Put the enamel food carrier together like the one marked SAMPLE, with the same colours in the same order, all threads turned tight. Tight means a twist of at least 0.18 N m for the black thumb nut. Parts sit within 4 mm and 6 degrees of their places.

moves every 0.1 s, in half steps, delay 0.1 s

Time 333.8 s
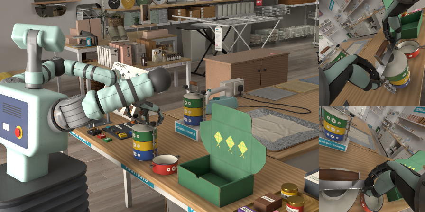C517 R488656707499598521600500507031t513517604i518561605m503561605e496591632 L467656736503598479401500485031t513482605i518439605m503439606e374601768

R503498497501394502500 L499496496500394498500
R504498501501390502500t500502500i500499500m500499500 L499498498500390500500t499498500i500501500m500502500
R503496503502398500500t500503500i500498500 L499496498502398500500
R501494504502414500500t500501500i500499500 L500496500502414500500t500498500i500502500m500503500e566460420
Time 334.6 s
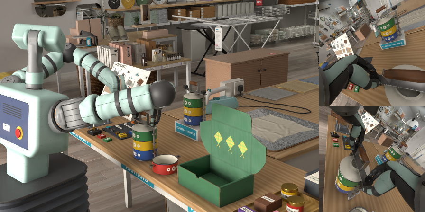C517 R488656707479598506528500596023t513521604i518557605m503557605e498597610 L468656736521598496479501402021t513477605i518444606m503443606e393583748

Rt500501500i500498500m501500500 Lt500495499i500503499m500503499
Rt501505499i500495499m500500499 Lt500491497i500505498m500504498
Rt501507498i500493498m500499499 Lt501489497i499507498
R496496499500502500500t501506498i500494498 Lm500505498
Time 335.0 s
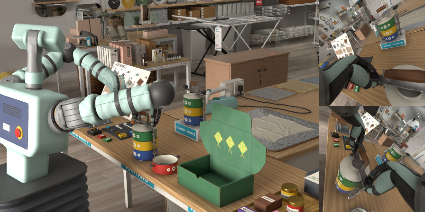C517 R488656707479598506528500596021t512523605i518557606m504555605e498597610 L467656736521598496479500402019t513476605i518446605m503444606e393583748

R496496499500516500500t501507498i499493498m500496499 L496496499500514500500t501489497i499507498m501506498
R495496497500532500500 L496496499500532500500t500493498i500505499m501505498
R495496497500550500500 L496498501500550500500
R494496499498564500500e500488523 L496498501500564500500
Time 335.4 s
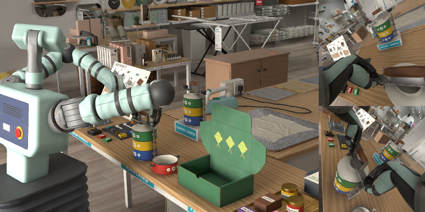C517 R488656706480598508539500592019t512524604i518556605m503554605e497596609 L467656736520598494468500405018t514476604i517446605m503445606e391584751

R494496499500570498500t502508498i500492498 L496498501500570500500t499491498i500506499
R496496499500570498500t502510498 L496498501500572500500t499490497i500507498
R496496499500570500500i500492498 L498496501500572500500t499489497m500505498
R496496501500570500500 L498498501498570500500
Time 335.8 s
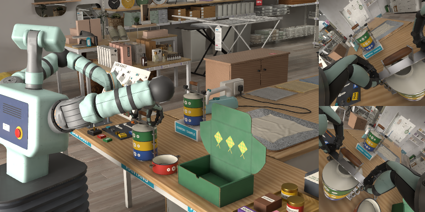C517 R488656706487598517579500561019t513523604i518555605m503554605e498594615 L467656736513598485425500433018t514476604i518446606m504445606e381592762

R496496501500572500500 L498498501498570500500i499507498
R496496501498572500500 L498498501500570500500
R496496501498560500500 L500496502499562498500
R498496501498548500500t502509498i499494499 L500496502499550498500t499491498i500506498m500505499
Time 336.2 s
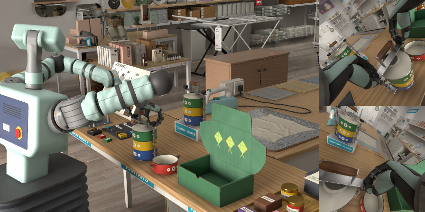C517 R488656707497598521599501511019t512523604i518555605m503553605e496591630 L467656735503598481402500481018t514476604i518446605m503445605e375599768

R498496500498532500500t501504499i500497499m500499500 L498498500500532500500t499496499i500502499m500502499
R496496499500518500500t500499500i500501500m500501500 L499498498500516500500t500501500i500499500m500499500
Rt500499500 L499498498500508500500i500499500
Rt500498500i500502500m500502500 Lt500501500i500498500m500498500
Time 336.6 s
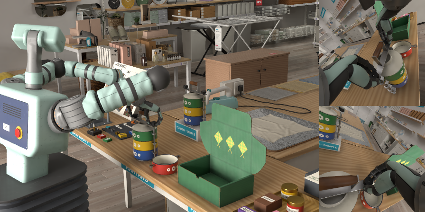C517 R488656707503598521599500485020t512522604i518556605m503554605e495590638 L467656736499598480400500507019t515477605i518446605m503445605e374605769

R498498500t501498500i500502500m500502500 Lt499502500i500498500m500497500
Rt501496500i500504500m500504500 Lt499504500i500495500m500495500
Ri500503500m500505500 Lt499505500i500495500
L498496500t499503500
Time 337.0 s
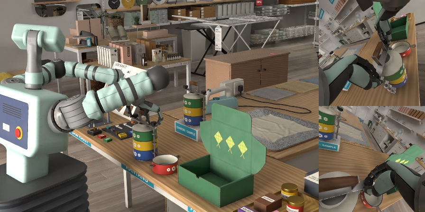C517 R488656707503598521599501484025t512520604i518559605m503557605e495590638 L467656736498598480400500509024t514479605i518443605m503441605e374605769

R499496498500494500500 L498496500500494500500t499502500
R499496498500468500500 L496496499500466500500
R499498498500436500500 L494496500500436500500
R499498498500416500500 L494496499500416500500
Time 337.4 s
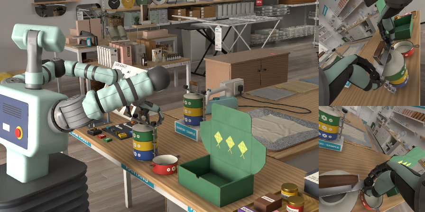C517 R488656707500598521600501495030t513518604i518561605m503560605e495590635 L467656736500598480400500497031t513482605i518439605m503439605e374602769

R500496498500404500500 L497496495500404500500
R502496499500396500500 L499496496500396500500
R502498499500392500500t500502500i500499500m500499500 L499496498500392500500t500498500i500502500m500502500
R502498500501400502500t500505500i500497500 L499496498500400500500t500496500i499502500e572454421
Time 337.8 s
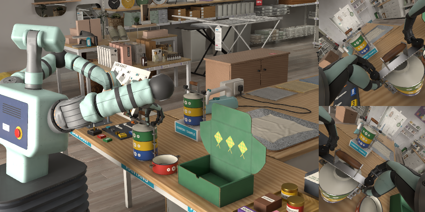C517 R488656707487598515579501561030t513517604i518561605m503561605e498594617 L467656736514598484426499433031t513482605i518439605m503439605e380591762

R501494504504416501500t500502500i500499500 L500496500500416500500t500498500i500501500
R499494506504448499500t500505500m500495500 L498496500502446500500t499495500i500505500m500506500
R497496503502480500500t500505500 Lt499500500i500505500
Rm500495500 L496496501500496500500i500505500m500506500
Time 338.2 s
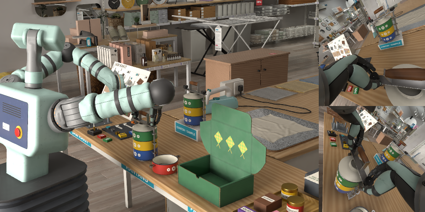C517 R488656707480598506530500596026t513521604i518559605m503559605e497595611 L468656736521598495477500403026t513480605i518441605m503442606e392583748

Rt500499500m500495500 Lt500499500i500501500m500501500
Rt500503499i500497500m501500500 Lt500493499i500502499m500501499
Rt501508498i499495499m501499499
Rt501509498i499495499 Lt500493498i500502499m500502499
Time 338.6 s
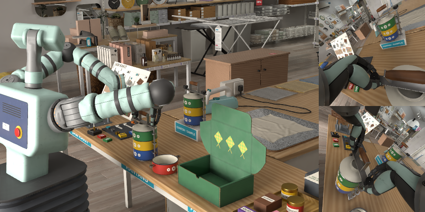C517 R488656707480598506528500596023t513522605i518559605m503555606e497596610 L467656736521598495479500402021t513480605i518446605m503446605e393582747

Rt500506499i500498499 L496498501500502500500t500493499i500502500
R496496501500514500500t500507498i500496499m500497499 L496498501500514500500t500493498i500503499
R496496499498534500500 L496498501500532500500t500492498i500504499m500503499
R495498497498550500500 L496498501500550500500t500491498
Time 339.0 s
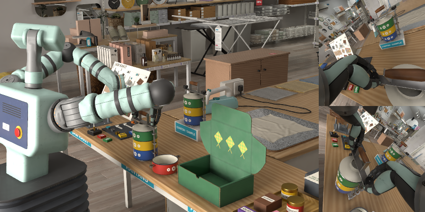C517 R488656707480598507532500595020t513524604i518557605m504556605e497595610 L467656736520598495475500403019t513478605i518446605m503446605e392583749

R494498499498564500500m500496499 L496498501500564500500t500490498i499505499m501504499
R496496499500570498500 L498496501498570500500t499489498i499506499
R496496499500570498500t501508498i500495499 L497496503498572500500
R496496499500570500500t502509498 L497498503500572498500t498490497
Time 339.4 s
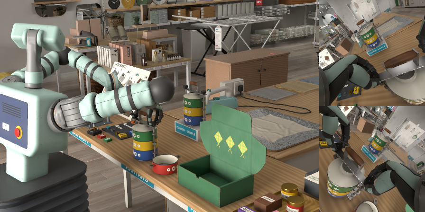C517 R488656707485598514570501571020t512524604i518557605m504556605e498594614 L467656736515598486435499424018t514477605i518446605m504446605e383589759

R496496499500572500500e496484565 L498498501500572498500i500506498
R496496499500572498500 L498498501498572500500
R496496499499570498500 L497498503498570500500
R496496499498560500500 L500498502499560498500
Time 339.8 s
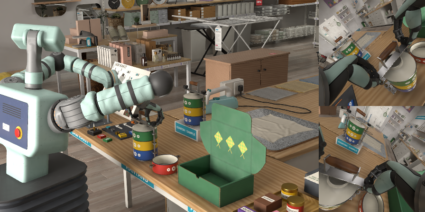C517 R488656707495598520597500524019t513524604i518556605m504556605e497591627 L467656736506598480405499469018t514477604i518446605m504446605e375597767

R498496500498548500500t501509498 L500498502499550498500t498492498
R499498498500532500500t500504499i500498499m500499499 L498498500500534500500t499496499i500502499m500502499
R499498498500518500500t500500499i500501500m500501500 L498498500500518500500t500501500i500499500m500499500
Rt500499500i500502500m500502500 Li500499500
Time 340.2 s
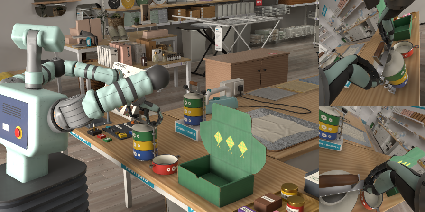C517 R488656707503598521599500487019t513523604i518556605m504555605e494589638 L467656736499598479400500506019t514477604i518446605m504446605e374604769

Rt500499500i500502500m500502500 Lt500502500i500498500m500498500
Rt500498500i500503500m500503500 Lt499502500i500498500m500497500
Rt501497500i500504500m500504500 Lt499505500i500495500m500495500
Ri500502500 Lm500495500
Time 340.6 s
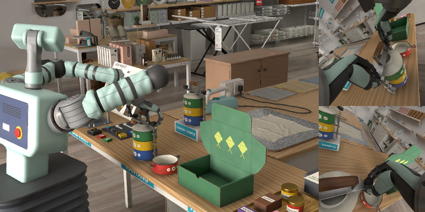C517 R488656707503598520599500484024t513521604i518558605m504558605e494589639 L467656736498598479400500509023t515479605i518444605m504444605e374605769

Rt500497500 Lt499502500
R498496500500492500500 L499496498500494500500i499498500
R498496500500464500500i499500500 L496496499500464500500t499500500
R499496498500434500500i499501500 L494496499500434500500t499500500
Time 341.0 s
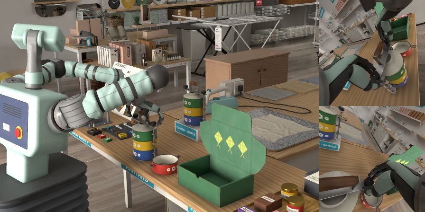C517 R488656707503598520599500487030t513518604i518560605m504561605e494589638 L467656736498598479400500507031t514483605i518440605m504439605e374604769

R499496496500414500500 L495496497502414500500
R501496496502404500500 L498496493500402500500
R503498497501396502500 L500496494500396500500e557448448
R502498500500392502500t500502500i500499500m500498500 L499498498500394500500t500498500i500501500m500502500
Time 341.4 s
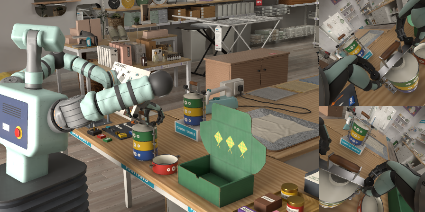C517 R488656707491598518589500546031t513518604i518561605m504561605e497592621 L467656736511598482415499448031t513483605i517439605m504439605e377592764

R501498502502402500500t500503500m500499500 L498498500502402500500t500496500m500501500
R501496504504418501500t500507499i500497500m500498500 L498498500502416500500t500498500m500502500e563468423
R499494506504450501500t500503500m500496500 L498496500502450500500t500495500i500504500m500505500
R497494503t500504500i500492500m500495500 L496496499502482500500t500498500
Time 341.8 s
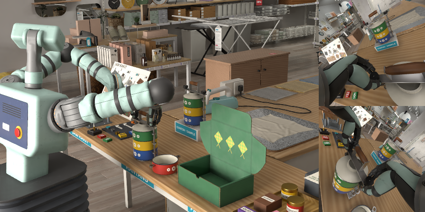C517 R488656707481598506535501594027t513520604i518560605m504560605e497595611 L467656736521598493471500404028t513480605i517440605m504440605e391582749

Rt500498500i500497500m500495500 Lt499500500i500504500m500505500
Rt500498500i500496500m500495500 Lt500501500i500504500m500505500
Rt500503500i500500499m500500499 Li500504500
Rt500508499i500497499m500499499 Li500504501m500501500
